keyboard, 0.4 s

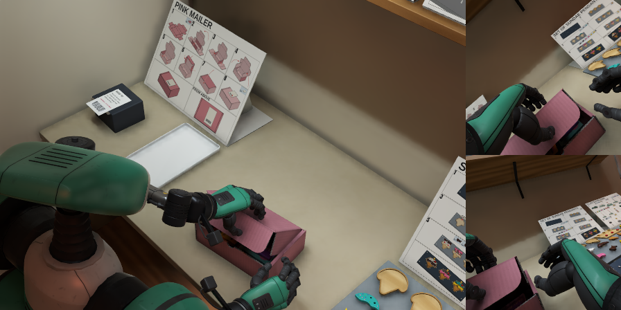R 95 1130 861, 22 32 92, 91 -41 -7, 24, tips 15 27 124, 21 67 126, 4 66 125, -12 67 122, -27 69 110. L 35 1098 958, 32 92 20, -76 38 -52, 46, tips 15 -16 124, 21 -77 125, 4 -77 125, -13 -78 121, -27 -80 109. Base. Camera 1250, 0 68 73, 100 0 0

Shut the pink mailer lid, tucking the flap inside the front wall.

R> d29 r10 s1 k11 q11 l3 L> x1
